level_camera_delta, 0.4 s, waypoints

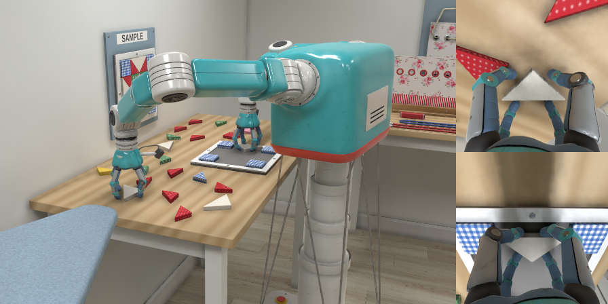R 76 514 1659, 1 100 0, 41 -1 -91, 44, tips 0 -27 122, 26 0 122, 0 31 122, -31 0 122. L -272 523 1257, -1 100 0, 83 1 -55, 67, tips 0 40 123, 40 0 123, 0 -40 123, -40 0 123. Base. Camera 535, 0 31 95, 100 -1 0

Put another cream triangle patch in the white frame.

R500498501506501498507t500496500i504500500m500504500r496500500 L499499500500500500478t500487499i485500498m500516498r515500498 B500500500
